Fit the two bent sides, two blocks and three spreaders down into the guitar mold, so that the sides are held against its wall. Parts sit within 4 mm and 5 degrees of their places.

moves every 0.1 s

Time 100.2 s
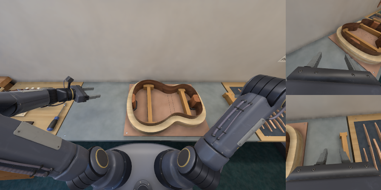C552 R666634349499581558600500502039e594557295 L422623349558557558571500429076e413536263 E500552

R550515496504500500500
R539528497504500500500
R521536498
R508537499
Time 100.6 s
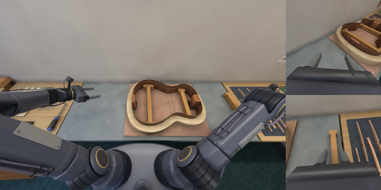C552 R679646349498579561600501502039e608573296 L422623349558557558571500429076e412536263 E500552

R500532499
R499523499
R499511499
hold
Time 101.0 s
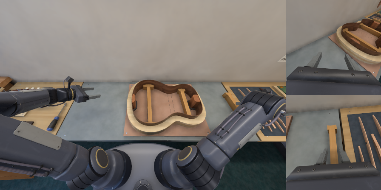C552 R679654349498579562600500502039e610578296 L422623349558557558571500429076e412536263 E500552

R499499499
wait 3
R499498499
R498498499
hold
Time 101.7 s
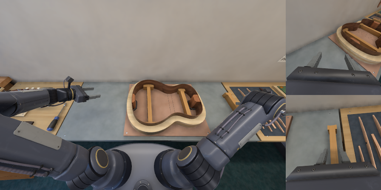C552 R679654349498579562600500502039e610577296 L422623349558557558571500429076e413536263 E500552

hold
hold
R500499499500500499519
hold
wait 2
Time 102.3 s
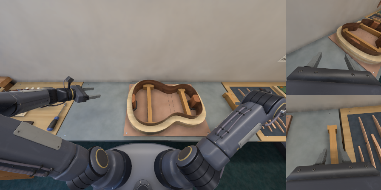C552 R679654349499579562600500502042e609577297 L422623349558557558571500429076e413536263 E500552

hold
hold
R499501500
R499511504
R499521507
